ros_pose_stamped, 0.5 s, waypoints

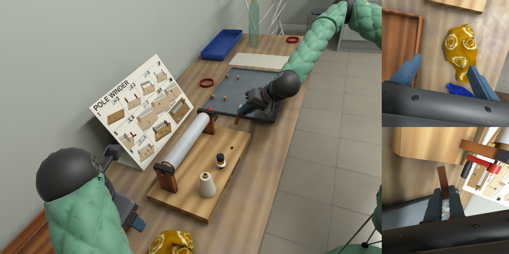R 667 21 103, 69 22 -69, 42 65 63, 13. L 546 622 257, 18 -22 -96, -96 -26 -12, 82. Base. Camera 182 702 732, 59 -50 -63, -72 -68 -13
right_pose: {position: {x: 0.6675, y: 0.0212, z: 0.1025}, orientation: {x: 0.336, y: 0.856, z: 0.248, w: 0.305}}
right_gripper: {position: 0.0127}
left_pose: {position: {x: 0.5459, y: 0.6219, z: 0.2573}, orientation: {x: 0.782, y: -0.607, z: 0.140, w: 0.032}}
left_gripper: {position: 0.0819}
base: {forward: 0.0000, left: 0.0000, turn_left: 0.000}

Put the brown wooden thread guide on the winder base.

right_pose: {position: {x: 0.6324, y: 0.1058, z: 0.1197}, orientation: {x: 0.033, y: 0.898, z: 0.126, w: 0.420}}
right_gripper: {position: 0.0000}
left_pose: {position: {x: 0.5456, y: 0.6222, z: 0.2575}, orientation: {x: 0.782, y: -0.607, z: 0.141, w: 0.032}}
base: {forward: 0.0001, left: 0.0001, turn_left: 0.000}
